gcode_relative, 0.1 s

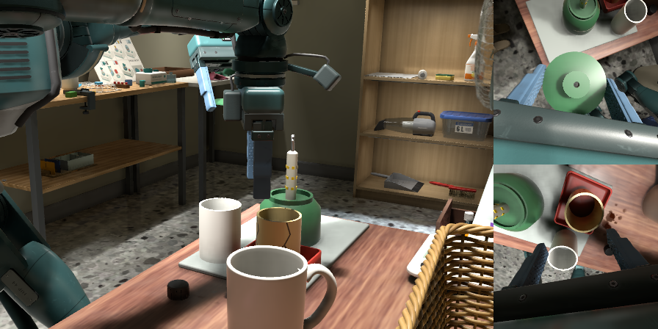R 500 -100 130, 1 0 -100, 27 -96 0, 83. L 411 146 195, 32 -38 -87, -76 -65 0, 80. Camera 618 -770 318, -19 95 -24, 98 20 2

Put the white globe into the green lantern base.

T1 G91 G1 X-14.2 Y4.8 Z1.1 A0.0 B0.0 C0.0 S84.3
T2 G91 G1 X0.0 Y0.0 Z0.0 A0.0 B0.0 C0.0 S76.0
